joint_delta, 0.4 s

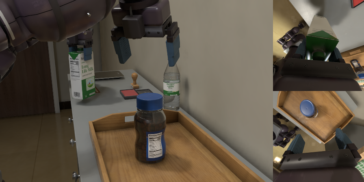R joints -34 106 102 93 114 -94 -28, 665 -473 292, 22 25 -94, 77 -64 1, 94. L joints 149 87 -82 133 114 -91 125, 572 185 197, 0 0 -100, 73 -69 0, 60. Torso joints 46. Camera 505 -1011 380, 23 93 -27, 97 -25 -2

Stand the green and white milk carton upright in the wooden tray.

R498499498501501502500500 L509498510492515487500490
